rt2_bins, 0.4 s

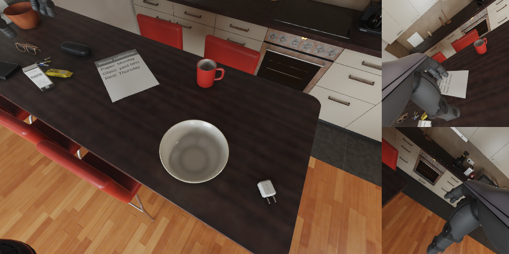R 619 -400 334, 0 0 -100, 100 0 0, 96, tips 15 -12 123, 26 105 124, 5 106 125, -16 106 122, -40 102 103. L 372 470 383, 1 0 -100, -99 -12 0, 69, tips 15 -5 124, 24 -88 126, 5 -89 125, -15 -89 122, -37 -91 108. Base. Camera 220 34 550, 47 26 -84, 49 -87 0

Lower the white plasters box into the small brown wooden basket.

0 128 128 128 128 128 128 0 128 128 128 128 128 128 128 128 128 128 128 128 128 128 128 133 202 109 128 129 180 137 128 117 127 128 133 127 128 133 127 128 135 128 130 137 128 128 128 128
